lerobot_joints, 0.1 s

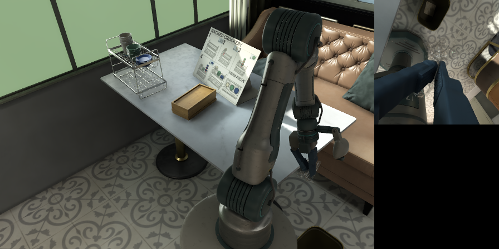R joints -13 19 135 -27 36 -158, 383 10 862, -4 -29 -96, 26 -93 27, 1. Torso joints 120. Base. Camera -403 -361 1717, 46 64 -62, 77 -63 -7
{"j1.pos": -12.6, "j2.pos": 18.7, "j3.pos": 134.8, "j4.pos": -27.5, "j5.pos": 35.7, "j6.pos": -158.3, "grip.pos": 2, "t1.pos": 120.1, "forward.pos": 0.0, "left.pos": 0.0, "turn_left.pos": 0.0}

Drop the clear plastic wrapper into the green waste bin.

{"j1.pos": -9.7, "j2.pos": 27.2, "j3.pos": 132.1, "j4.pos": -28.4, "j5.pos": 29.8, "j6.pos": -153.7, "grip.pos": 0, "t1.pos": 120.0, "forward.pos": 0.0, "left.pos": 0.0, "turn_left.pos": 0.0}
